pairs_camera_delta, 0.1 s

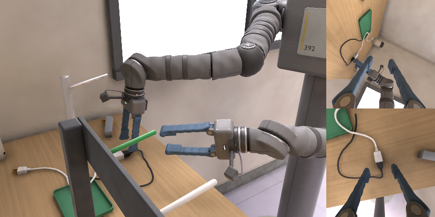R -116 110 999, -14 92 36, -45 -38 81, 69. L 16 81 757, -96 4 28, -21 -76 -61, 50. Camera 575, -1 -91 -42

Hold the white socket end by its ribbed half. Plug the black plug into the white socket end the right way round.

R: position x=+3 y=-41 z=-18 rotation rx=+0.3 ry=+0.1 rz=-0.2 grip=+12
